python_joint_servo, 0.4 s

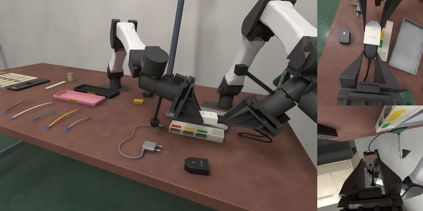R joints 45 50 65 4 39 -24, 411 225 897, -16 94 -31, -99 -17 -1, 39. L joints -23 24 94 75 54 68, 399 300 906, 6 -61 -79, -100 -10 0, 34. Camera 869 266 1135, -85 -31 -42, -36 93 4
right.servo_j([0.790, 0.864, 1.140, 0.076, 0.689, -0.415])
right.gripper.move(0.039)
left.servo_j([-0.402, 0.412, 1.641, 1.316, 0.948, 1.191])
left.gripper.move(0.034)

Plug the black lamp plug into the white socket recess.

right.servo_j([0.789, 0.864, 1.143, 0.066, 0.682, -0.404])
right.gripper.move(0.029)
left.servo_j([-0.391, 0.406, 1.646, 1.314, 0.946, 1.214])
left.gripper.move(0.024)
